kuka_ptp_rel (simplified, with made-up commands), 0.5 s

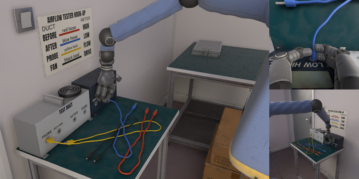R joints 96 18 -125 73 -57 15 43, 921 -130 55, 3 3 -100, -24 97 3, 6, tips 0 -17 158, 15 7 161, -15 15 161. Torso joints 754. Camera 16 696 685, 59 -69 -42, -76 -65 1

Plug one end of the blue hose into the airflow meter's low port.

PTP_REL {A1 0.17, A2 0.85, A3 0.28, A4 1.81, A5 -0.04, A6 -0.92, A7 0.64}
GRIP(0.0)
SET_thumb({thumb_x 0.0, thumb_y -4.6, thumb_z 1.7})
SET_index({index_x 0.0, index_y 6.4, index_z 2.5})
SET_middle({middle_x 0.0, middle_y 4.5, middle_z 1.7})
